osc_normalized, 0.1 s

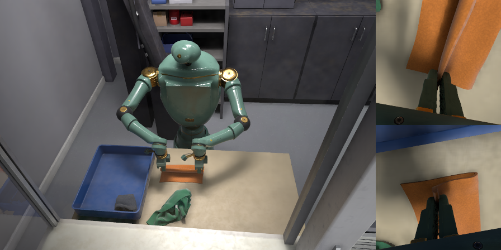R 541 -117 56, -1 1 -100, -100 -6 1, 4. L 540 88 57, 1 -1 -100, -100 -6 -1, 6. Base. Camera 1514 167 1334, -72 -10 -68, -9 99 -4

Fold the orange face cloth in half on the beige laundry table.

[0.043, 0.008, -0.051, 0.000, 0.000, 0.000, 0.98, 0.037, 0.007, -0.050, 0.000, 0.000, 0.000, 0.87, 0.000, 0.000, 0.000]
